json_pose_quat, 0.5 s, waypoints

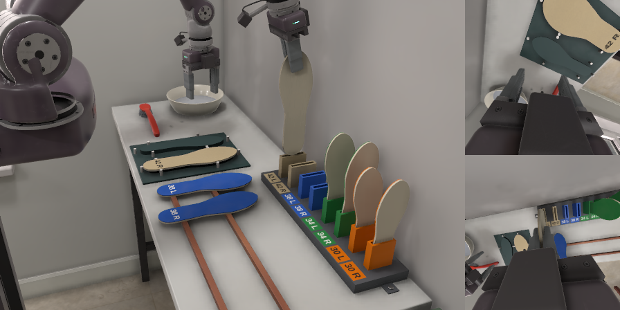R 593 -44 309, 26 1 -97, -1 -100 -1, 9. L 462 258 161, 1 1 -100, -96 -26 -1, 71. Base. Camera 118 -947 598, 30 84 -46, 94 -34 0
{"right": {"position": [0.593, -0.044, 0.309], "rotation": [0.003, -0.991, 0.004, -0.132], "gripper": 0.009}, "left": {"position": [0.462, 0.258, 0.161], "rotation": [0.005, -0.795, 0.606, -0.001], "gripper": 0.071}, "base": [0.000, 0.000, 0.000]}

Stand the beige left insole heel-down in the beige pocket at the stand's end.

{"right": {"position": [0.593, -0.043, 0.298], "gripper": 0.000}, "left": {"rotation": [0.004, -0.796, 0.606, 0.000]}}
